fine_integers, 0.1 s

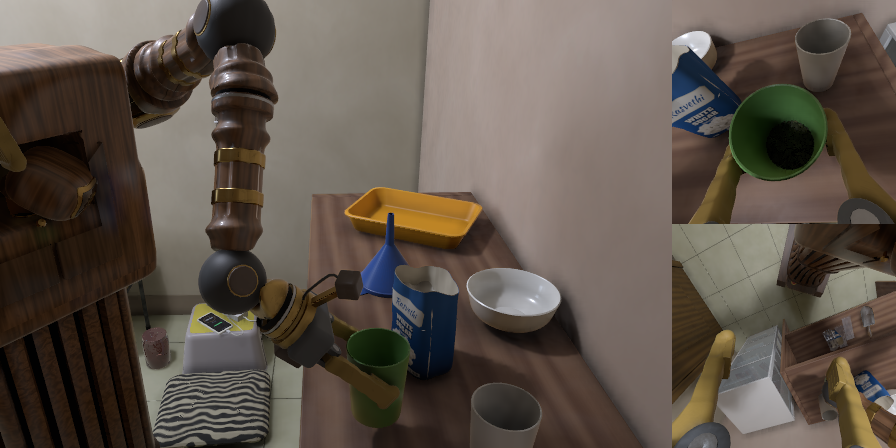R 295 -142 380, 0 0 -100, 0 100 0, 100. L 565 150 102, 55 52 -65, 69 -72 1, 75. Camera 843 -301 539, -54 73 -42, 80 60 0
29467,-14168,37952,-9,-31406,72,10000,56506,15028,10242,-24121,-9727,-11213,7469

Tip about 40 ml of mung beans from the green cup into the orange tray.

29467,-14159,37952,-2,-31415,50,10000,56358,14864,11253,-24098,-9742,-11238,6995
